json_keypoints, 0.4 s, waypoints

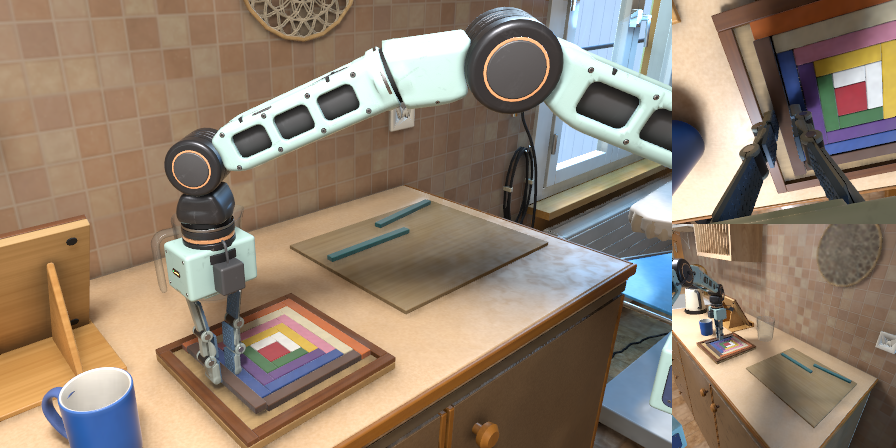R 565 392 45, 0 0 -100, -16 -99 0, 17. Base. Camera 38 783 513, 59 -71 -39, -77 -64 -1
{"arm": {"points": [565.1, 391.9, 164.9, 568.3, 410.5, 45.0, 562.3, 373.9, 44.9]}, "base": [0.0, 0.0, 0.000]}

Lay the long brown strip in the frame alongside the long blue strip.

{"arm": {"points": [565.6, 391.3, 164.9, 571.0, 416.6, 44.9, 562.2, 364.9, 45.0]}}
